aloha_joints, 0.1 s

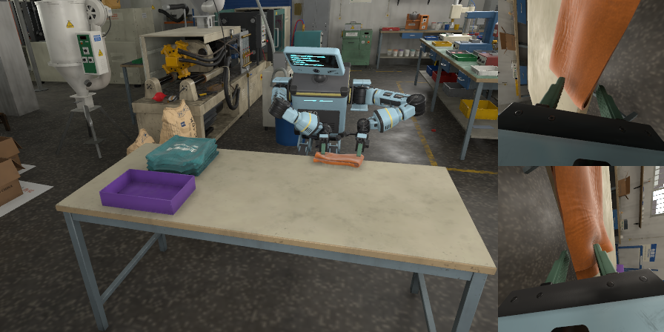R joints 125 -5 -120 109 20 -97 37, 515 67 -3, 93 7 -36, 36 0 93, 45. L joints 128 64 -118 136 13 -62 7, 528 252 9, 82 -8 -57, -57 0 -82, 58. Torso joints 300. Base. Camera 2332 165 788, -87 -25 -43, -26 96 -3
[2.234, 1.117, -2.064, 2.370, 0.235, -1.084, 0.118, 0.53, 2.185, -0.083, -2.100, 1.902, 0.347, -1.696, 0.642, 0.41, 0.300, 0.000, 0.000, 0.000]

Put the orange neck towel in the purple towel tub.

[2.238, 1.115, -2.061, 2.362, 0.246, -1.078, 0.114, 0.51, 2.192, -0.072, -2.092, 1.901, 0.356, -1.680, 0.633, 0.37, 0.300, 0.000, 0.000, 0.000]
